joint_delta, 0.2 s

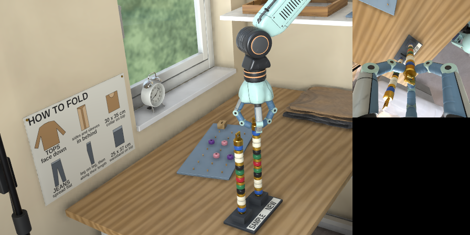R joints -48 17 110 -7 49 -132, 292 329 249, 0 0 -100, -100 -7 0, 21, tips 0 -22 132, 15 8 132, -15 9 132. Torso joints 283. Base. Camera -259 1373 817, 57 -72 -40, -80 -59 -10

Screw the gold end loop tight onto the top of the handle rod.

R502499499502501722485t500503499i494497497m505496497 B500500500
